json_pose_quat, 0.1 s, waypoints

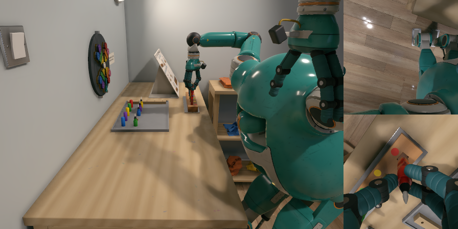R 167 -520 132, -1 1 -100, 88 47 0, 6, tips 0 -11 145, 12 12 146, -12 13 146. L 242 285 309, 0 0 -100, 0 -100 0, 126, tips 0 75 145, 12 -74 147, -12 -74 147. Base. Camera 580 645 441, -23 -91 -35, -97 25 0
{"right": {"position": [0.167, -0.520, 0.132], "rotation": [0.007, -0.516, -0.857, -0.004], "gripper": 0.006, "thumb": [0.000, -0.011, 0.145], "index": [0.012, 0.012, 0.146], "middle": [-0.012, 0.013, 0.146]}, "left": {"position": [0.242, 0.285, 0.309], "rotation": [0.000, 1.000, 0.000, 0.000], "gripper": 0.126, "thumb": [0.000, 0.075, 0.145], "index": [0.012, -0.074, 0.147], "middle": [-0.012, -0.074, 0.147]}, "base": [0.000, 0.000, 0.000]}

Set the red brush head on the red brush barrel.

{"right": {"position": [0.167, -0.520, 0.131], "rotation": [0.005, -0.558, -0.830, -0.006], "gripper": 0.000, "thumb": [0.000, 0.001, 0.140], "index": [0.012, 0.002, 0.143], "middle": [-0.012, 0.004, 0.143]}, "left": {"position": [0.242, 0.285, 0.310]}, "base": [0.000, 0.000, 0.001]}
